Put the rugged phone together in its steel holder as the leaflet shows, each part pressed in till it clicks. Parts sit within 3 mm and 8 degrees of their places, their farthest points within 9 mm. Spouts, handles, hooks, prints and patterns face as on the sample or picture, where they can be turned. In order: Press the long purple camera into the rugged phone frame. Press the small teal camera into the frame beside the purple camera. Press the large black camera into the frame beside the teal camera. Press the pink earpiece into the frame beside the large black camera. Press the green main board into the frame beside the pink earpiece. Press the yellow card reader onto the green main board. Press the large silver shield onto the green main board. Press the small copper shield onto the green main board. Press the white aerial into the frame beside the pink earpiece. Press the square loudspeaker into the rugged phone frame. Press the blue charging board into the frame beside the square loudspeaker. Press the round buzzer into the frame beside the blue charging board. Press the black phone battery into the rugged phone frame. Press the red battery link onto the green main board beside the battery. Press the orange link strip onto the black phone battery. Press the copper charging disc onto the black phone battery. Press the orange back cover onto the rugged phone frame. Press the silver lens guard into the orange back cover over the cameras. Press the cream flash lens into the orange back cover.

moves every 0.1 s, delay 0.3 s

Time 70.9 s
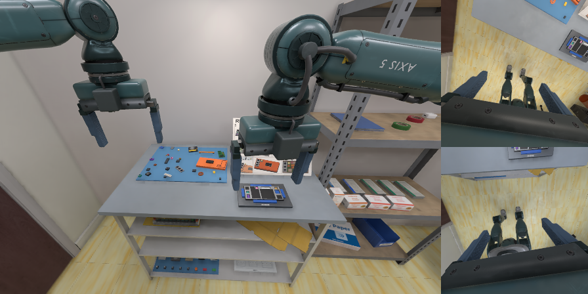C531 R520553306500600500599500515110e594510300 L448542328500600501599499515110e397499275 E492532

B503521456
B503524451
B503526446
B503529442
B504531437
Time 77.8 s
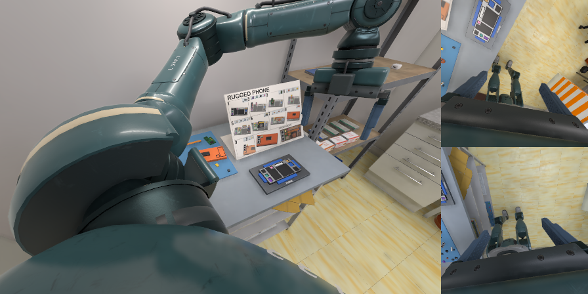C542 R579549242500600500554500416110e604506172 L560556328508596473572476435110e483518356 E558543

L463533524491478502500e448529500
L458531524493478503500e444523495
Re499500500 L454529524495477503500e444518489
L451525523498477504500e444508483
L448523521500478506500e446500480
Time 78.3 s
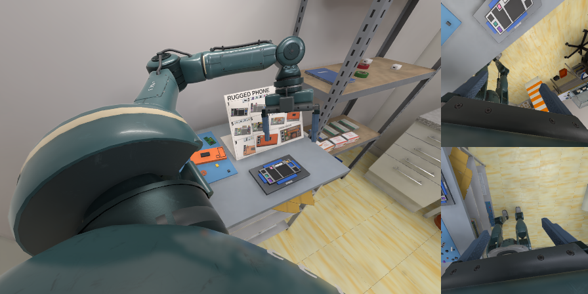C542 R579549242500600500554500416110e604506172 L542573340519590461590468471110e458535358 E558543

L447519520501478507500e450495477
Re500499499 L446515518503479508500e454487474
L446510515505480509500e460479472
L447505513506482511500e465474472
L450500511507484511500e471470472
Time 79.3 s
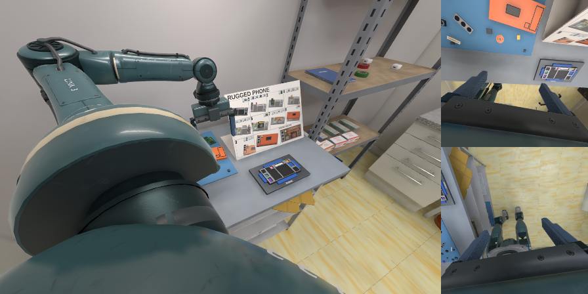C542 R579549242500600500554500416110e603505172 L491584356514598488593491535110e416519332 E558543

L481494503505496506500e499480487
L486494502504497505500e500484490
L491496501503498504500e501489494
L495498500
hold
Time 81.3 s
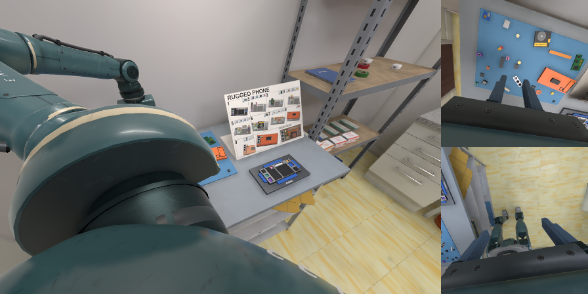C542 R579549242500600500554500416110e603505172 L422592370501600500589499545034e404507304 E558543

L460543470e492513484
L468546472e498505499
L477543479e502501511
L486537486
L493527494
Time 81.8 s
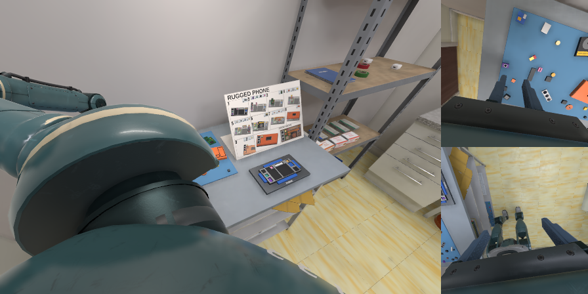C542 R579549242500600500554500416110e603505173 L399614355501600500589499545034e400514295 E558543

L498517498
L499508499
L500504500
hold
hold
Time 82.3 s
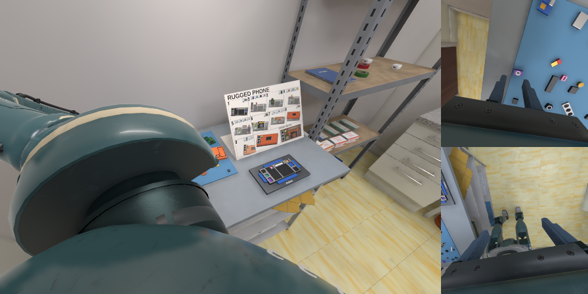C542 R579549242500600500554500416110e603505172 L395626351501600500589500545034e399518299 E558543

L500500500
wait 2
L502503504500499501500
L504507508500498501500
L504511507500498500500
L501513503
L500513500
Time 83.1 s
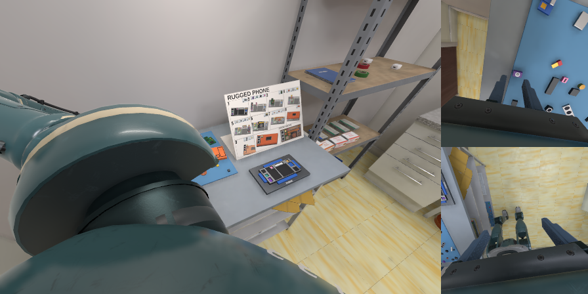C542 R579549242500600500554500416110e603505172 L396628353500600500589501546034e400519302 E558543

L500512500
L500509500
L500505500
hold
hold
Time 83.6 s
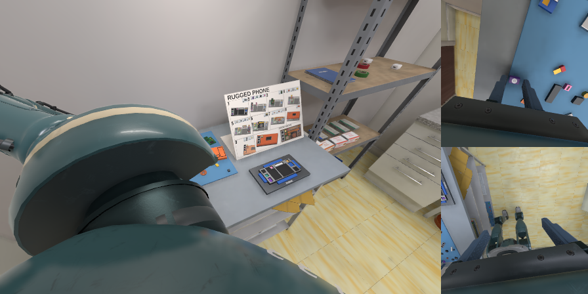C542 R579549242500600500554500416110e603505172 L396634354500600500588500547034e399523304 E558543

L500500500
hold
L500500500500500500466
hold
hold
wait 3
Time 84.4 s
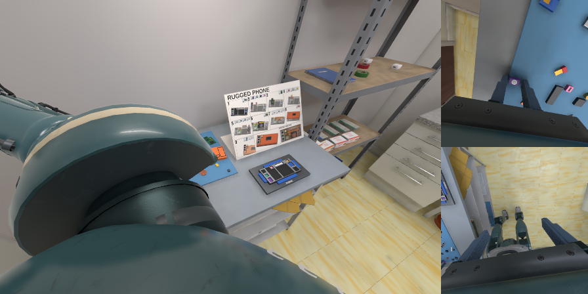C542 R579549242500600500554500416110e603505172 L396635354500600500588500547022e400523305 E558543

L500499500
L500493500
L502485500
L512476499500501500500
L526471499500504500500
L543474499500508500500
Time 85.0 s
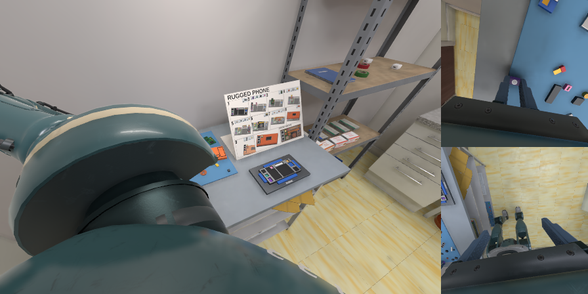C542 R579549242500600500554500416110e603505172 L397632354500600500588500547021e400521304 E558543

L557482499500513500500
L565492498500517499500
L567498498499520499500e510496522
L567500498500522499500e510503525
L568501498500523500500e511507529
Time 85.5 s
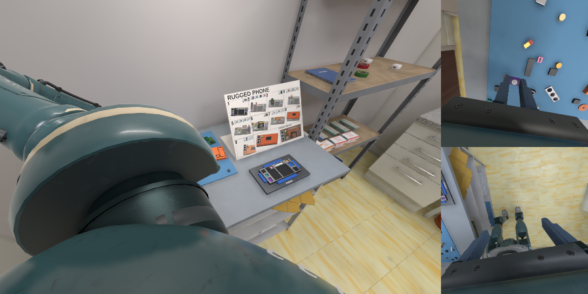C542 R579549242500600500554500416110e603505172 L420621353499600500595500531021e404509307 E558543

L567501498500522500500e512512532
L567501498500522499500e514518534
L566501499500522499500e517523536
L567501498499522500500e521527539
L568500498500522500500e525532539
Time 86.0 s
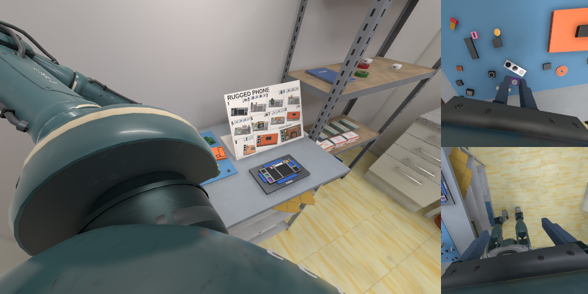C542 R579549242500600500554500416110e603505172 L455621352500600500600500491021e410514322 E558543

L568500498500522499500
L568500498500522499500
L566501499500522500500
L568501498500523500500
L568501498500522499500
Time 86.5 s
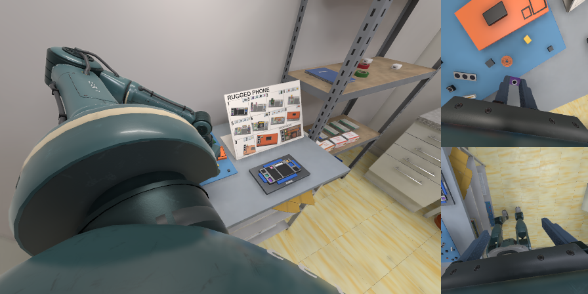C542 R579549242500600500554500416110e603505172 L490621352500600500588500453021e425530342 E558543

L567500498500522499500
L566500498500522500500
L565502497500521500500e561525511
L561505498500518499500e558518506
L551509498501514499500
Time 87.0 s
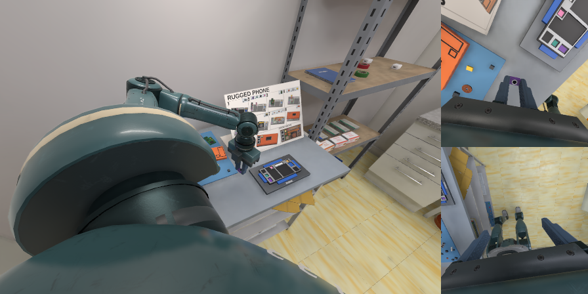C542 R579549242500600500554500416110e603505172 L525621351500600500563500422021e452549355 E558543

L539512498500509500500
L523513499500505500500
L510511500
L503508500
L501504500
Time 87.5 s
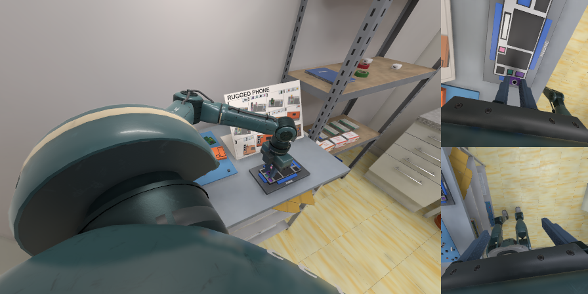C542 R579549242500600500554500416110e603505172 L549625350499600500544500410021e475557356 E558543

hold
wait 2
L500500500
hold
hold
L499500496
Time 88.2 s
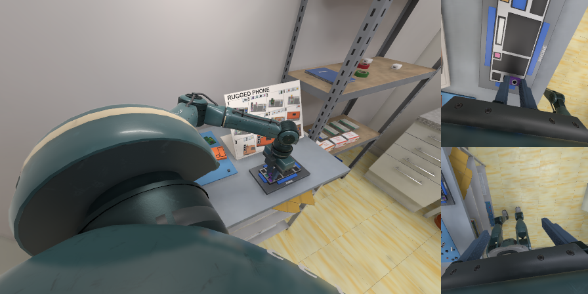C542 R579549242500600500554500416110e603505172 L550627350500600500544500410021e476558356 E558543

L498500493500500499500
L499502494
L500505498
L500506499
L500506500
L500505500
L500505500
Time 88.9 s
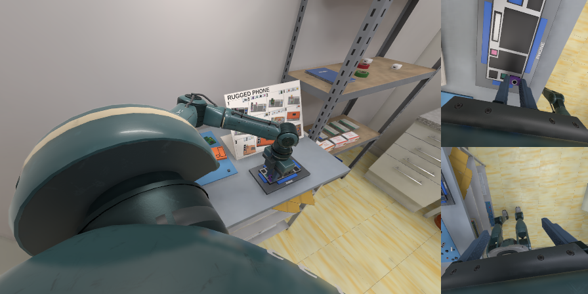C542 R579549242500600500554500416110e603505172 L549629348501600500544500410021e476559356 E558543

L500508500
L500512500
L499515500
L500517501
hold
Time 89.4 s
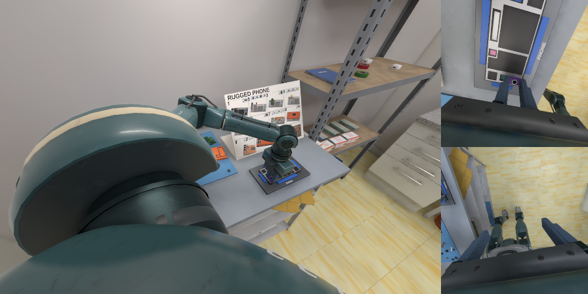C542 R579549242500600500554500416110e604505173 L550630348501600501544500410021e476560356 E558543

hold
L499510500
L499505500
L499503500
L500501500
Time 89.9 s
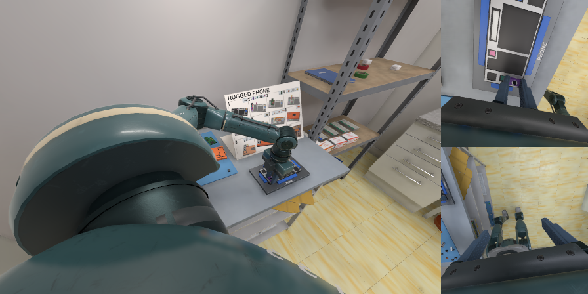C542 R579549242500600500554500416110e604505173 L550631349501600500544500410021e477560356 E558543

hold
hold
L500500500500500500510
L500499500500500500505
hold
L500497501
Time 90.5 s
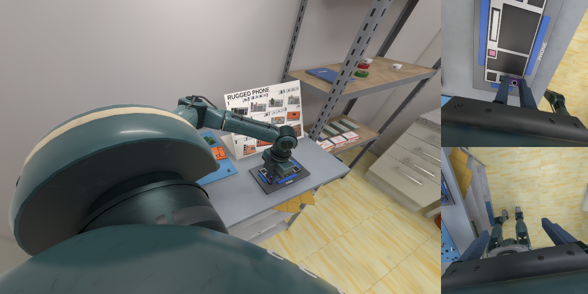C542 R579549242500600500554500416110e603505172 L549631348501600500544500410021e476560355 E558543

L500492501
L497485501
L483481505
L466480509500501500500
L448486513500502500500
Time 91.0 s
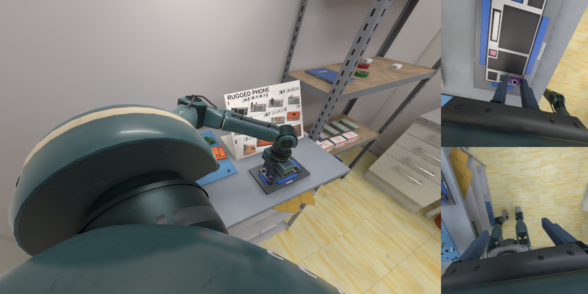C542 R579549242500600500554500416110e603505172 L549628348501600500544500410026e475558356 E558543

L438494513500503500500
L433499512500503501500
L431500509499503501500
L431500505499504500500
L431500502500504500500
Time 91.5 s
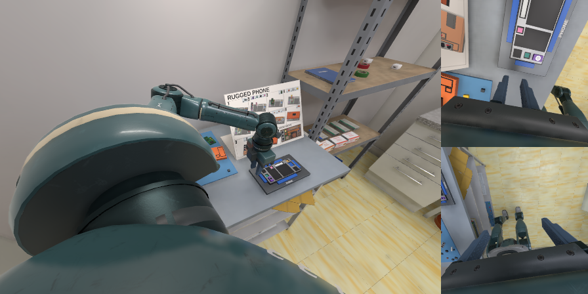C542 R579549242500600500554500416110e603505172 L526622353501600501541500409026e450548355 E558543

L431500499500504500500
L431499495500503500500e458463466
L432499491500503500500
L433500488500504500500
L432500484499504501500
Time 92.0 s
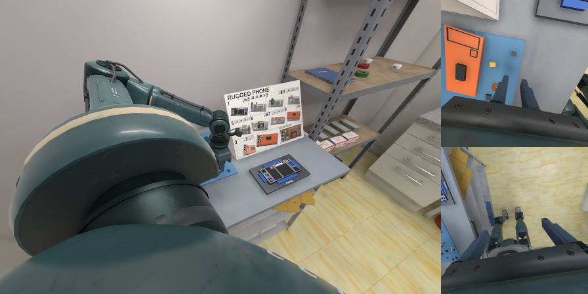C542 R579549242500600500554500416110e603505172 L490622355501600501534500406026e423528341 E558543

L435499481499503501500e479466459
L436499477500503500500e484469458
L437500474500504500500e489470461
L437499470500504500500e494472463
L441500468500504500500e501472472
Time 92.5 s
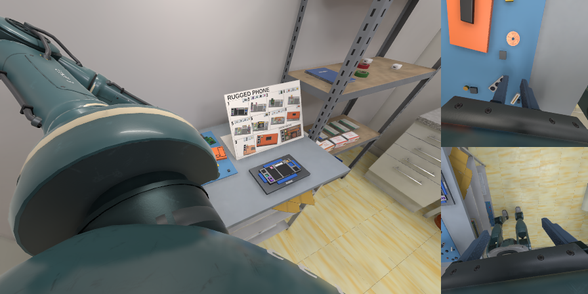C542 R579549242500600500554500416110e603505172 L456622347501600500529500404026e410510319 E558543

L443503466500504501500e513472492
L447505466500504501500e513481502
L456509471e503495500
L466513476500502500500e494506496
L480513485e493510499
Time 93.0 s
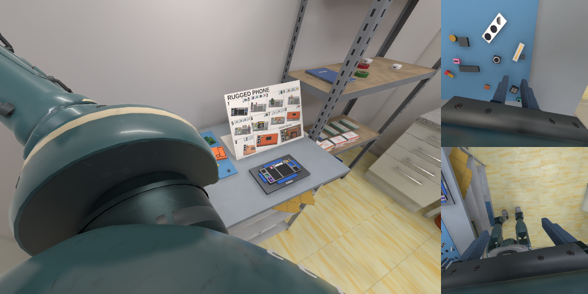C542 R579549242500600500554500416110e603505173 L425623330501600501522500402026e412496309 E558543

L491510493
L497507498
L498504499
hold
hold
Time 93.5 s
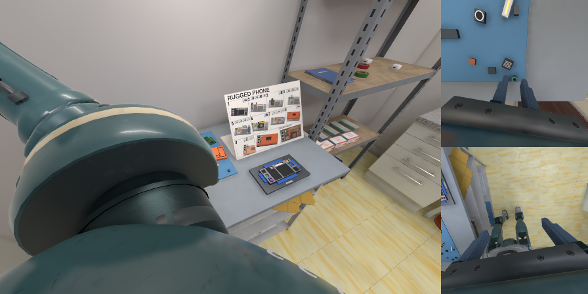C542 R579549242500600500554500416110e603505172 L412629321501600501519500402026e410500309 E558543

hold
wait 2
L497502499500499500500
L494505498500497500500
L495509498
L499511500e498510506
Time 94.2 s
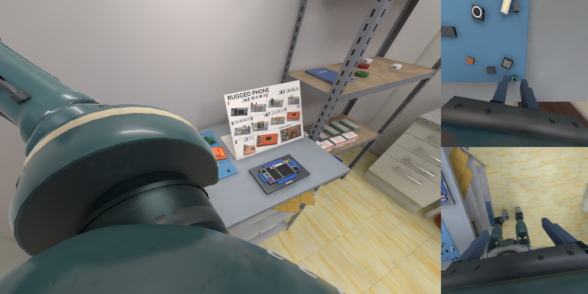C542 R579549242500600500554500416110e603505172 L411630321501600500520500402026e410500309 E558543

L500510500
L500508500
L500506500
L500504500
hold
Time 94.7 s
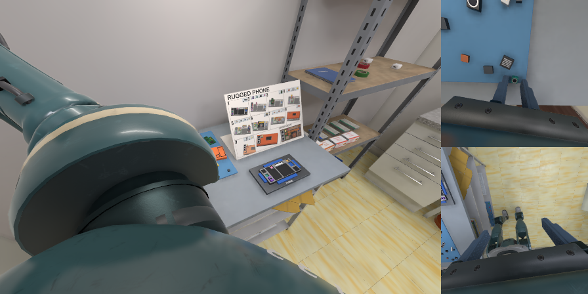C542 R579549242500600500554500416110e603505172 L410634320501600501522500402026e408504310 E558543

hold
hold
L500499500499500500474
hold
L500500500
hold
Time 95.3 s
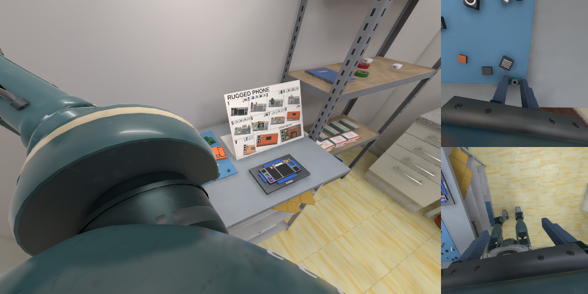C542 R579549242500600500554500416110e603505172 L410635320501600501522500402026e407505310 E558543

hold
hold
hold
hold
L500496500
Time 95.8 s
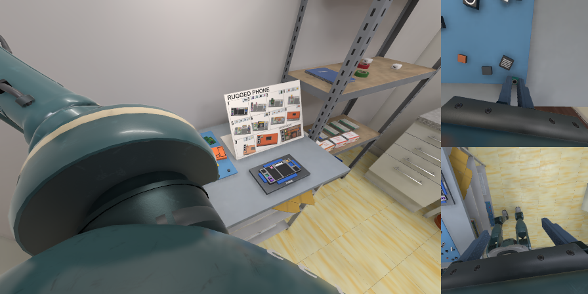C542 R579549242500600500554500416110e603505172 L410635320501600500522499402013e408505311 E558543

L500489500
L507480502500501500500
L519471506501502500500e521471507
L531472509500505500500e518473501
L539482512500508500500e506486492
L543490515500509500500e496497488
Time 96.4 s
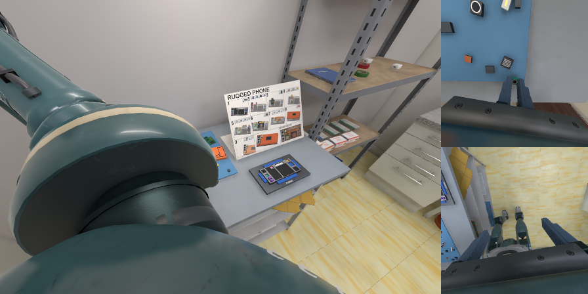C542 R579549242500600500554500416110e603505172 L414627321501600500521500402013e414497314 E558543

L548494519500512499500e494506498
L556497523500516499500e497514513
L562500527500519500500e501521526
L564501529500520500500e505526533
L562501529500520500500e508529536
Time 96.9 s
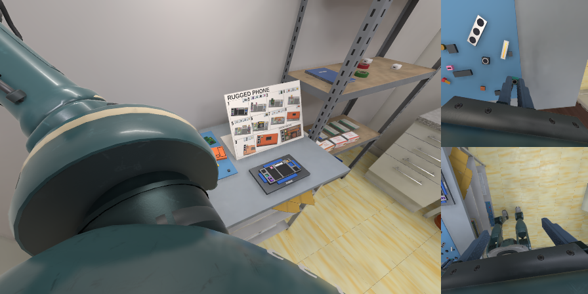C542 R579549242500600500554500416110e603505173 L437621330501600500501500400013e415496314 E558543

L562501530501520499500e510534536
L563501529501520499500e512538536
L564501528500521499500
L565501525500520500500
L565501523500520500500
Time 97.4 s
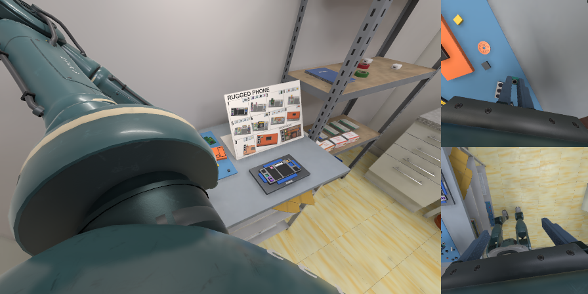C542 R579549242500600500554500416110e603505172 L470621345500600500465500406013e419512332 E558543

L566501519501520499500
L566501515501520499500
L568500511501520500500
L569500506500520500500
L568502499500519500500e556541513
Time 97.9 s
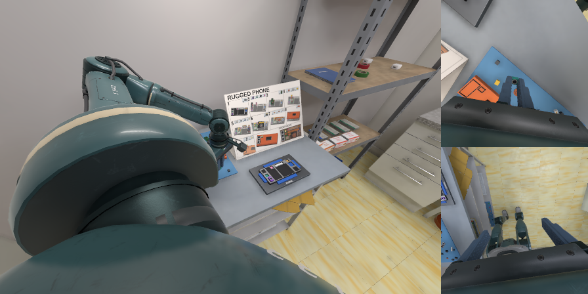C542 R579549242500600500554500416110e603505172 L504621356501600500434500425013e434538349 E558543

L566503494501519499500
L558506491501516499500
L546510489500511500500
L530512491500506500500
L515511495
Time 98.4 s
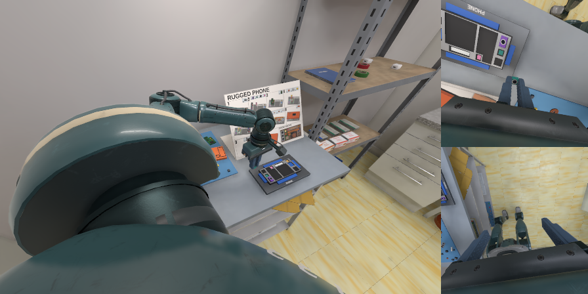C542 R579549242500600500554500416110e603505172 L538622356501600500413500451013e463559355 E558543

L505509498
L502505499
hold
L501501500
hold
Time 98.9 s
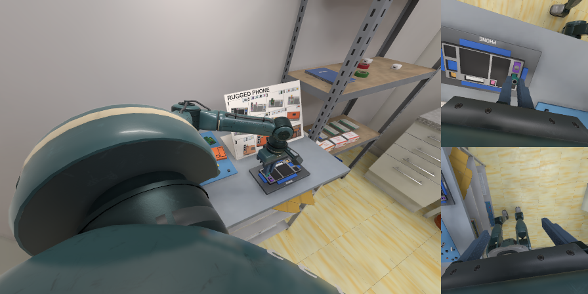C542 R579549242500600500554500416110e603505172 L547627354500600500410500456013e472564354 E558543

hold
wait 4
L500503500501500500500
L500506500
L500507499
L500506500
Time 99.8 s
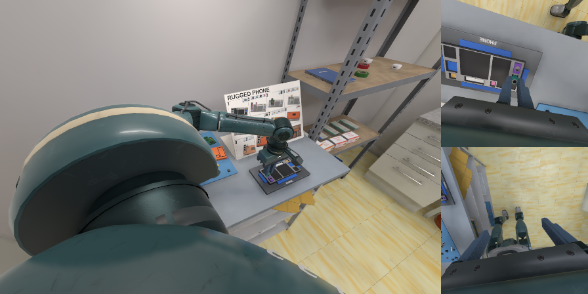C542 R579549242500600500554500416110e603505172 L547627354501600500410501456013e472564354 E558543

L500505500
L500505500
L500507500
L500510500
L499514500
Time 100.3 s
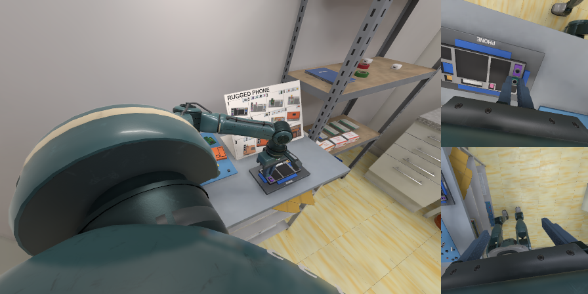C542 R579549242500600500554500416110e603505172 L547630354501600501410501456013e472565354 E558543

L500517500
L500517500
hold
L499511499
L500506500
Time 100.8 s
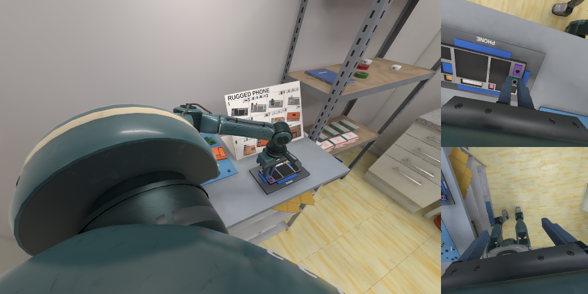C542 R579549242500600500554500416110e604505173 L547631355501600501410501455013e473566354 E558543

L500503500
L500501500
hold
hold
L500500500500500500517
L500499500
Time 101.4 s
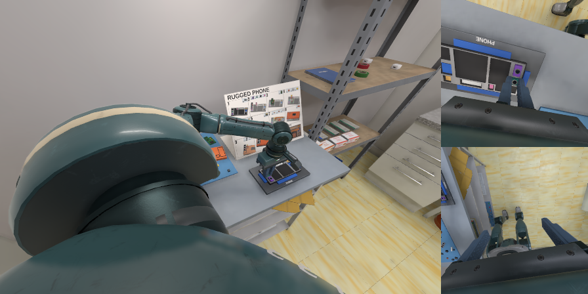C542 R579549242500600500554500416110e603505172 L547631354501600501410501456013e472565354 E558543

hold
L500497500
L500492500
L497486501
L484482502500501500500
L468481504
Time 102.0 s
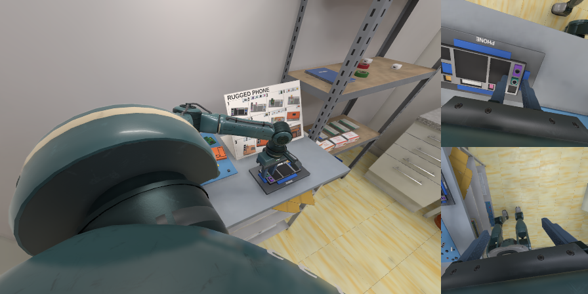C542 R579549242500600500554500416110e603505172 L547630354501600501410501456030e472565354 E558543

L450487505500503500500
L439494505499504500500
L434499504499505500500
L433500503499505500500
L433500502500505500500
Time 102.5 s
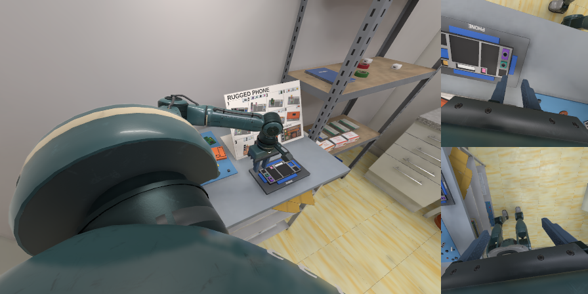C542 R579549242500600500554500416110e603505172 L531622355501600501409501459030e453555354 E558543

L433500501500504500500
L433500499500505500500
L432500497499505501500e468451472
L433499496499505501500e474455470
L434499495500504500500e479458469
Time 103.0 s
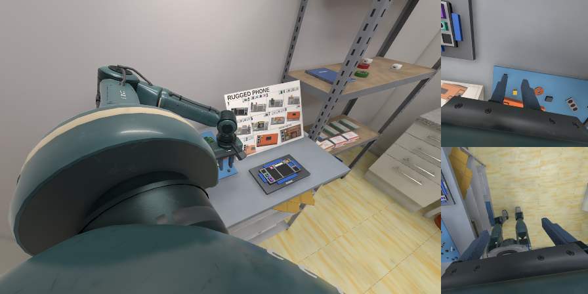C542 R579549242500600500554500416110e603505172 L496622356501600501406502466030e428529345 E558543

L434499493500505500500e485461469
L434500491500505500500e488466470
L436502491500505501500e492474475
L440505491500505501500e493482480
L451510491
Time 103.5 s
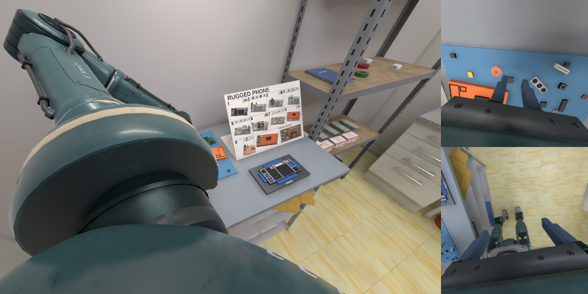C542 R579549242500600500554500416110e603505172 L462622353501600501403501475030e418508329 E558543

L463513492500502500500
L477513495500502500500
L489510498
L496507499
L498504500
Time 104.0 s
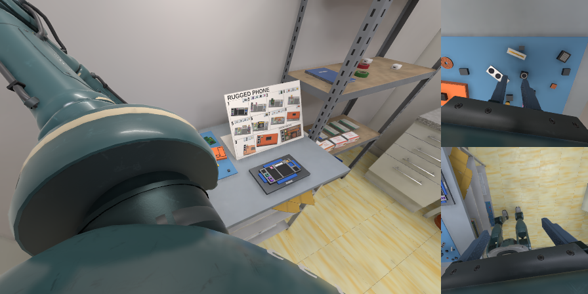C542 R579549242500600500554500416110e603505172 L436627348501600501402501481030e416504323 E558543

hold
hold
hold
hold
hold
